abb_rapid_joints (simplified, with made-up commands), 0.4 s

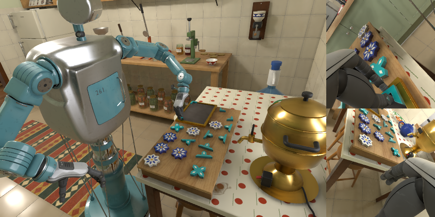R joints -16 43 34 126 82 -91 -45, 307 -369 196, 0 0 -100, 57 82 0, 96, tips 15 -12 123, 21 106 124, 4 106 125. L joints 44 72 -68 108 103 -43 -75, 372 275 100, 15 -2 -99, -2 100 -2, 2, tips 15 -34 125, 16 -57 126, 7 -44 66. Torso joints 340. Base. Camera 750 -607 694, -42 77 -48, 89 45 -8
T_ROB_R: MoveAbsJ [-15.6,42.6,34.0,125.5,81.8,-90.7,-44.7], v10, fine, tool0;
T_ROB_R: g_MoveTo 96.0;
T_ROB_R: Set_thumb [15.1,-12.1,123.1];
T_ROB_R: Set_index [21.2,105.7,124.2];
T_ROB_R: Set_middle [4.1,106.3,125.3];
T_ROB_L: MoveAbsJ [44.0,72.1,-67.8,108.4,103.1,-43.4,-75.3], v10, fine, tool0;
T_ROB_L: g_MoveTo 1.9;
T_ROB_L: Set_thumb [14.6,-33.8,124.8];
T_ROB_L: Set_index [15.9,-56.9,126.2];
T_ROB_L: Set_middle [6.6,-44.5,66.1];
Set_torso [340.0];
Set_base [0.0,0.0,0.0];

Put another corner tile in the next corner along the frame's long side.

T_ROB_R: Set_thumb [15.0,-12.0,123.1];
T_ROB_R: Set_index [21.2,105.6,124.3];
T_ROB_L: g_MoveTo 7.6;
T_ROB_L: Set_thumb [14.6,-30.8,124.7];
T_ROB_L: Set_index [14.9,-60.7,126.0];
T_ROB_L: Set_middle [6.6,-43.9,66.7];
Set_base [0.1,0.0,0.0];
